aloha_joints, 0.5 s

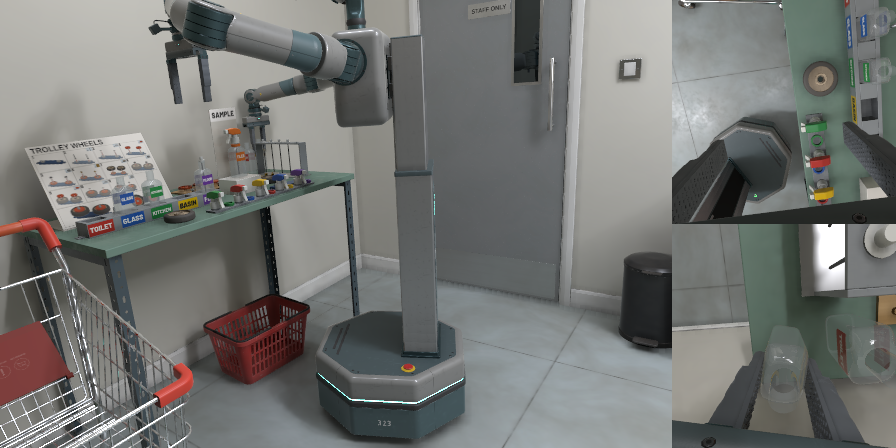R joints 83 54 -91 51 -89 82 -145, 679 -623 944, 0 0 -100, 62 79 0, 42. L joints 111 58 -86 113 -71 105 -57, 511 327 1217, 0 0 -100, 90 -43 0, 128. Torso joints 774. Base. Camera -223 1755 1222, 21 -94 -26, -98 -20 -8
[1.933, 1.012, -1.509, 1.978, -1.246, 1.827, -1.003, 1.00, 1.444, 0.948, -1.594, 0.885, -1.549, 1.425, -2.537, 0.33, 0.774, 0.000, 0.000, 0.000]

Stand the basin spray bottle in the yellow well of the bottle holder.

[1.933, 1.012, -1.509, 1.978, -1.246, 1.827, -1.004, 1.00, 1.654, 0.970, -1.566, 0.973, -1.574, 1.654, -2.413, 0.31, 0.775, 0.000, 0.000, 0.000]
